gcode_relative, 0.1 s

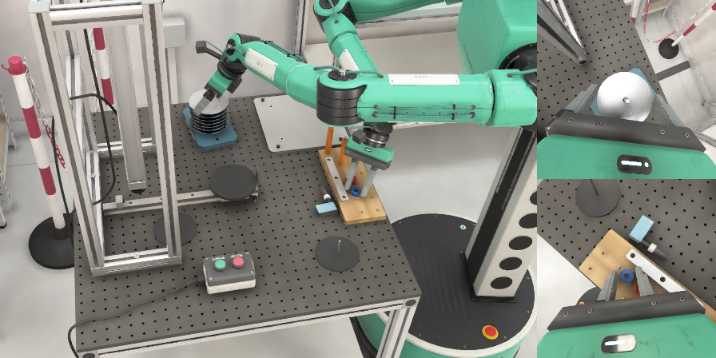R 390 152 32, 24 44 -86, 88 -48 0, 34. L 777 -93 106, 47 -17 -86, -33 -94 0, 104. Base. Camera 651 1314 1231, -2 -70 -71, -100 -1 4

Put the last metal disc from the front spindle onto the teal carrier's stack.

T1 G91 G1 X-0.2 Y-0.2 Z-0.6 A-0.5 B-0.1 C0.0 S26.8
T2 G91 G1 X0.0 Y-0.7 Z0.3 A0.4 B0.2 C0.0 S110.0
